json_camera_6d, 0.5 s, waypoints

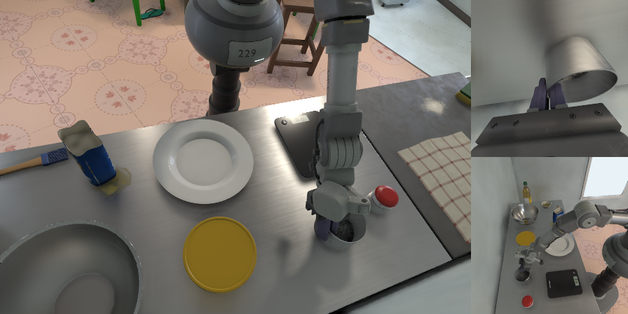R 213 176 657, 7 85 52, 93 -25 28, 10. Camera 664, 12 -54 -83
{"arm": {"position": [0.213, 0.176, 0.657], "rotation": [-0.370, -0.465, 0.805, 0.927, -0.245, 0.284], "gripper": 0.010}}

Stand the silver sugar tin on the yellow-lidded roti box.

{"arm": {"position": [0.186, 0.143, 0.591], "rotation": [-0.338, -0.467, 0.817, 0.940, -0.208, 0.271], "gripper": 0.000}}
